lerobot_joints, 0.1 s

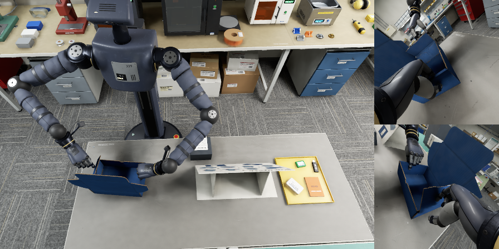R joints 65 63 -90 113 67 -27 14, 488 -164 121, 4 20 -98, 72 67 17, 27, tips 15 17 125, 15 76 125, 6 43 74, -10 40 65, -22 39 59. L joints 51 41 -73 81 115 -52 -76, 504 99 53, 0 -26 -97, 1 97 -26, 0, tips 16 -36 122, 16 -54 125, 7 -45 63, -10 -42 56, -22 -42 51. Torso joints 750. Base. Camera 934 360 1186, -56 -4 -83, -7 100 0
{"right_j1.pos": 65.5, "right_j2.pos": 62.8, "right_j3.pos": -90.2, "right_j4.pos": 112.9, "right_j5.pos": 66.8, "right_j6.pos": -27.3, "right_j7.pos": 14.3, "right_grip.pos": 28, "right_thumb_x.pos": 15.0, "right_thumb_y.pos": 17.4, "right_thumb_z.pos": 124.5, "right_index_x.pos": 15.1, "right_index_y.pos": 75.9, "right_index_z.pos": 125.5, "right_middle_x.pos": 6.3, "right_middle_y.pos": 43.5, "right_middle_z.pos": 74.4, "right_ring_x.pos": -9.6, "right_ring_y.pos": 39.7, "right_ring_z.pos": 65.5, "right_little_x.pos": -21.5, "right_little_y.pos": 39.4, "right_little_z.pos": 59.3, "left_j1.pos": 51.4, "left_j2.pos": 40.8, "left_j3.pos": -72.8, "left_j4.pos": 81.4, "left_j5.pos": 114.7, "left_j6.pos": -51.5, "left_j7.pos": -75.7, "left_grip.pos": 0, "left_thumb_x.pos": 16.3, "left_thumb_y.pos": -36.5, "left_thumb_z.pos": 121.9, "left_index_x.pos": 16.3, "left_index_y.pos": -54.1, "left_index_z.pos": 124.9, "left_middle_x.pos": 6.7, "left_middle_y.pos": -45.3, "left_middle_z.pos": 63.0, "left_ring_x.pos": -9.9, "left_ring_y.pos": -42.4, "left_ring_z.pos": 55.8, "left_little_x.pos": -21.9, "left_little_y.pos": -42.0, "left_little_z.pos": 50.5, "t1.pos": 750.0, "forward.pos": 0.0, "left.pos": 0.0, "turn_left.pos": 0.0}

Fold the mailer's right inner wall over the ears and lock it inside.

{"right_j1.pos": 67.6, "right_j2.pos": 62.2, "right_j3.pos": -94.0, "right_j4.pos": 108.9, "right_j5.pos": 88.9, "right_j6.pos": -21.2, "right_j7.pos": -14.8, "right_grip.pos": 28, "right_thumb_x.pos": 15.1, "right_thumb_y.pos": 17.5, "right_thumb_z.pos": 124.5, "right_index_x.pos": 14.9, "right_index_y.pos": 75.2, "right_index_z.pos": 125.5, "right_middle_x.pos": 6.3, "right_middle_y.pos": 43.5, "right_middle_z.pos": 74.5, "right_ring_x.pos": -9.6, "right_ring_y.pos": 39.6, "right_ring_z.pos": 64.8, "right_little_x.pos": -21.3, "right_little_y.pos": 39.3, "right_little_z.pos": 58.8, "left_j1.pos": 50.6, "left_j2.pos": 39.9, "left_j3.pos": -73.0, "left_j4.pos": 80.1, "left_j5.pos": 114.7, "left_j6.pos": -51.1, "left_j7.pos": -76.8, "left_grip.pos": 0, "left_thumb_x.pos": 18.4, "left_thumb_y.pos": -59.2, "left_thumb_z.pos": 112.1, "left_index_x.pos": 22.3, "left_index_y.pos": -25.9, "left_index_z.pos": 109.4, "left_middle_x.pos": 6.7, "left_middle_y.pos": -44.4, "left_middle_z.pos": 63.7, "left_ring_x.pos": -10.0, "left_ring_y.pos": -42.6, "left_ring_z.pos": 55.6, "left_little_x.pos": -21.5, "left_little_y.pos": -42.0, "left_little_z.pos": 50.4, "t1.pos": 749.2, "forward.pos": 0.0, "left.pos": 0.0, "turn_left.pos": 0.0}
